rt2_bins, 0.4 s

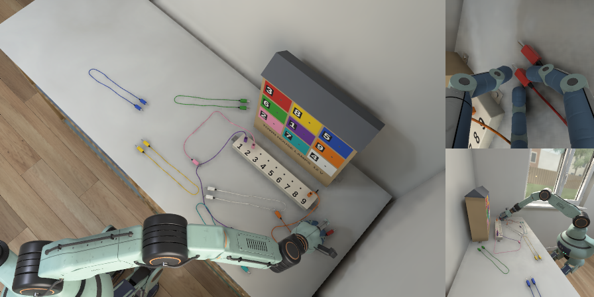R 536 -551 19, 71 -24 -66, -63 21 -75, 21, tips 0 -19 147, 16 8 146, -17 8 146. Base. Camera 143 -432 1284, 31 21 -92, 58 -81 1

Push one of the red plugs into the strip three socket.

0 128 126 124 128 128 128 235 128 133 129 124 126 128 132 126 128 128 128 128
